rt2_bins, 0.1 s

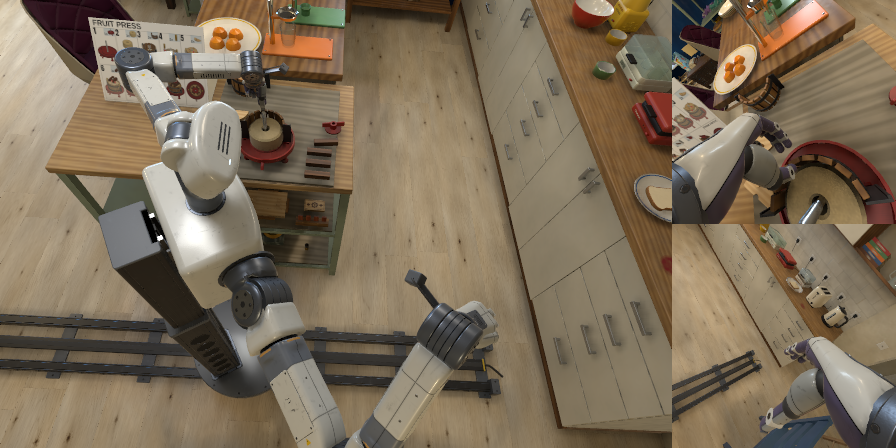R 375 -459 1286, 0 0 -100, 100 0 0, 96, tips 15 -12 123, 21 106 124, 4 106 125, -13 107 122, -28 104 102. L 382 542 1024, -3 -20 -98, -31 -93 20, 25, tips 15 -27 124, 24 -67 125, 6 -67 125, -10 -41 66, -21 -39 59. Base. Camera 20 -504 2023, 31 42 -86, 87 -48 8

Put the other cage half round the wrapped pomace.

0 128 128 128 128 128 128 0 128 128 128 128 128 128 128 128 128 128 128 128 128 128 128 129 144 130 136 125 121 190 128 128 128 128 128 128 128 128 128 128 128 128 128 128 128 128 128 128
